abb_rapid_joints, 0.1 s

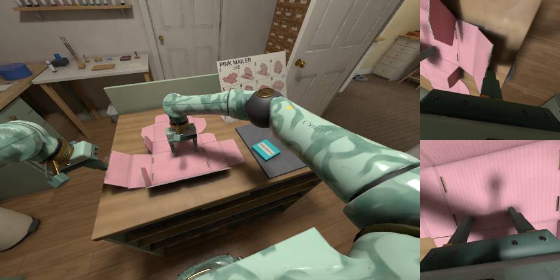R joints 92 5 -104 57 130 -97 80, 539 -40 876, -17 0 -99, 1 100 0, 79. L joints 80 58 -79 107 106 -81 69, 508 241 940, 21 -29 -93, 5 96 -28, 0. Torso joints 315. Base. Head -18 47. Camera 148 -24 1351, 65 -21 -73, -31 -95 0
T_ROB_R: MoveAbsJ [91.8,5.2,-103.6,56.5,129.9,-97.1,80.2], vmax, fine, tool0;
T_ROB_R: g_MoveTo 79.2;
T_ROB_L: MoveAbsJ [80.4,58.5,-78.7,106.8,105.5,-80.9,69.4], vmax, fine, tool0;
T_ROB_L: g_MoveTo 0.0;
Set_torso [315.3];
Set_base [0.0,0.0,0.0];
Set_head [-18.1,47.0];

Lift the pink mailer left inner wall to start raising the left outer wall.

T_ROB_R: MoveAbsJ [90.4,4.6,-103.9,55.2,129.6,-96.8,79.2], vmax, fine, tool0;
T_ROB_R: g_MoveTo 79.8;
T_ROB_L: MoveAbsJ [87.4,51.0,-79.8,100.1,120.4,-91.8,72.9], vmax, fine, tool0;
Set_torso [314.4];
Set_base [0.0,0.2,0.0];
